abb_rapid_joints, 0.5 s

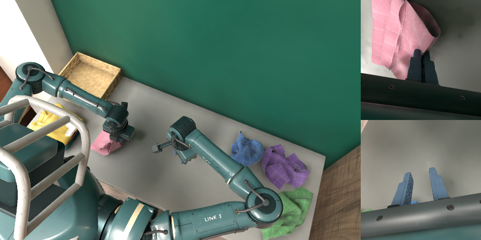R joints 103 59 -104 126 -87 84 -80, 360 -219 940, 0 0 -100, 56 83 0, 30. L joints 85 19 -105 106 80 -81 -91, 374 43 826, 1 10 -100, 1 -100 -10, 3. Torso joints 370. Base. Camera -15 -329 1911, 46 15 -88, 39 -92 5
T_ROB_R: MoveAbsJ [102.7,58.8,-104.0,126.4,-86.6,83.9,-79.7], vmax, fine, tool0;
T_ROB_R: g_MoveTo 29.7;
T_ROB_L: MoveAbsJ [84.6,18.9,-105.0,105.9,79.6,-81.1,-90.5], vmax, fine, tool0;
T_ROB_L: g_MoveTo 3.2;
Set_torso [370.2];
Set_base [0.0,0.0,0.0];

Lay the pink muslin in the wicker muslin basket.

T_ROB_R: MoveAbsJ [102.6,58.9,-104.0,126.4,-86.6,83.9,-79.7], vmax, fine, tool0;
T_ROB_L: MoveAbsJ [92.1,18.7,-102.7,107.7,86.5,-91.3,-90.4], vmax, fine, tool0;
T_ROB_L: g_MoveTo 4.8;
